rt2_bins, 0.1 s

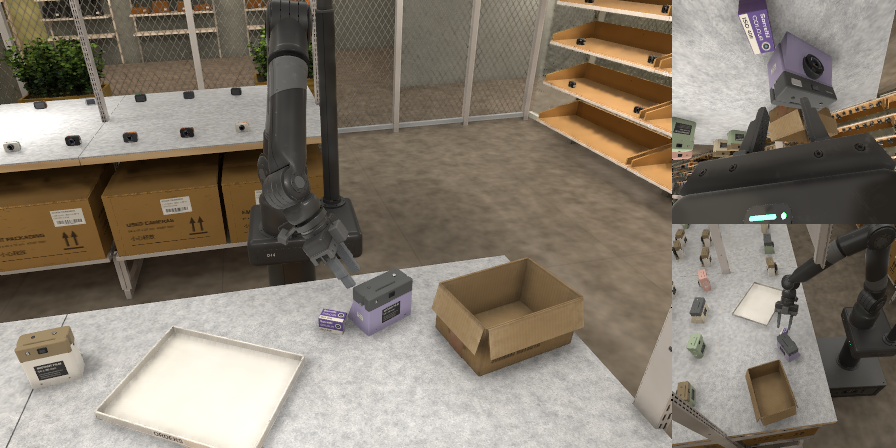R 532 131 139, 17 52 -84, -95 30 -1, 46. Camera 1343 28 718, -87 8 -49, 11 99 -3

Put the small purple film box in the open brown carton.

0 126 115 118 127 129 123 131
